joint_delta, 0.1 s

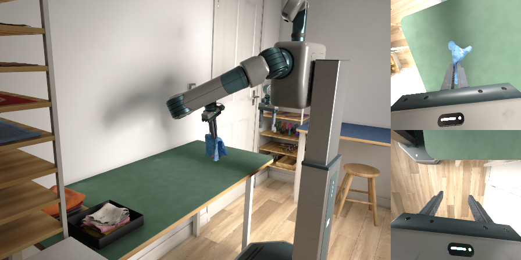R joints 78 82 -111 128 -113 65 -32, 368 -443 929, 0 1 -100, 99 -13 0, 79. L joints 58 33 -80 120 65 -80 83, 470 47 949, 1 -27 -96, -1 96 -27, 9. Torso joints 856. Base. Camera -464 1469 1396, 58 -78 -24, -80 -61 2

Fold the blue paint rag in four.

L504575517536534506462495 B500500500
